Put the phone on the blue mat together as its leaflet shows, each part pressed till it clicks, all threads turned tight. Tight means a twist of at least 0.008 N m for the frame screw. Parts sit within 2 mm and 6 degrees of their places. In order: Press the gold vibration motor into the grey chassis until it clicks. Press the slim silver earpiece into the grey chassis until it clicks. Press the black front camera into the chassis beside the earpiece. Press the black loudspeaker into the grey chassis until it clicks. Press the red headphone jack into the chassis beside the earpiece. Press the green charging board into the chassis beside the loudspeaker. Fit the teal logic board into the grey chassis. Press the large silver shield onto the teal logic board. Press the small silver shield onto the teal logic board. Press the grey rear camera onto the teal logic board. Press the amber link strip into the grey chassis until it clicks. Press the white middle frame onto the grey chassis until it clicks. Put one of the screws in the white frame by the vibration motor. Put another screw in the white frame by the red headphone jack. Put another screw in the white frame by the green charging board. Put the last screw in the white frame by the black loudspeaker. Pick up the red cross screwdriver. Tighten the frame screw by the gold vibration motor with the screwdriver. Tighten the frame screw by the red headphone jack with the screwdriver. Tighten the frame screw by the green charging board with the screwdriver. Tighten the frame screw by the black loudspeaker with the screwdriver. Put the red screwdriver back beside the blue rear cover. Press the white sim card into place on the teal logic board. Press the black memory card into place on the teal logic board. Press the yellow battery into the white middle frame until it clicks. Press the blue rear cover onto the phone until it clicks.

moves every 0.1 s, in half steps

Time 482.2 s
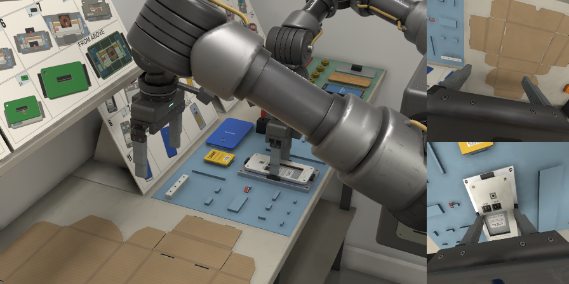C529 R551696585500600500540500592060e581599630 L486652512500600500457500410110e497567453

hold
hold
R500502500
R500504500
R502510501
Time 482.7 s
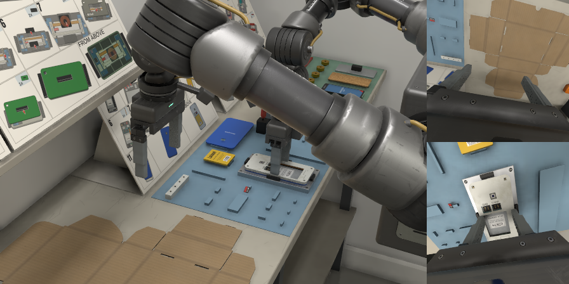C529 R551697585500600500540500592058e581599630 L486651512500600500457500410110e497567453

R502516501
R502522501
R502526501
R503526503
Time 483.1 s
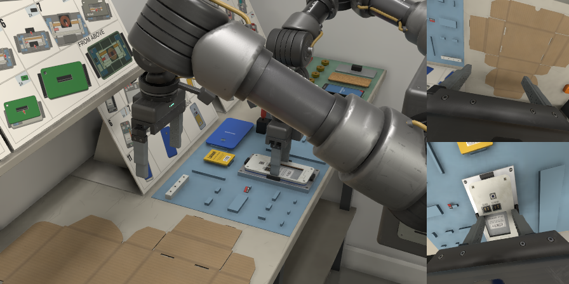C529 R551697585499600501540500592058e581600630 L487651512500600500457500410110e496567453

hold
hold
R503508503
R497492500497500497491
R464482494498506499500
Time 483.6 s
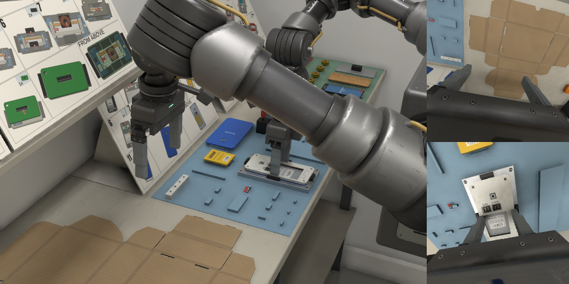C529 R551697585500600500540500592058e581599630 L486652512500600500457500410110e497568453

R426476483500514500480e455476460
R399482474500518500500
R386492471500520500489
R382500473500522500500
